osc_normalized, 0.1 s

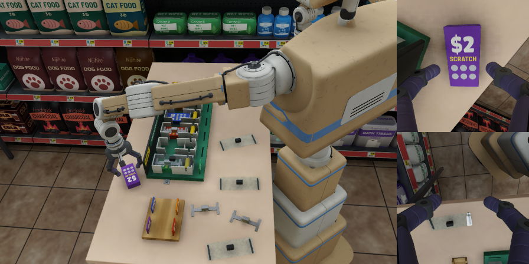R 326 -188 177, -1 0 -100, -70 71 0, 54, tips 0 -36 146, 0 35 146. L 328 605 52, -2 -8 -100, 13 99 -8, 59, tips 0 38 146, 0 -37 146. Base. Camera -501 733 1051, 61 -32 -72, -52 -85 -6

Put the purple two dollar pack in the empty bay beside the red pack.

[0.000, 0.000, 0.000, 0.000, 0.000, 0.000, 0.14, 0.000, 0.000, 0.000, 0.000, 0.000, 0.000, -0.008, 0.001, -0.032, 0.000, 0.000, 0.000, 0.07, 0.000, 0.000, 0.000, 0.000, 0.000, 0.000, 0.000, 0.000, 0.000]
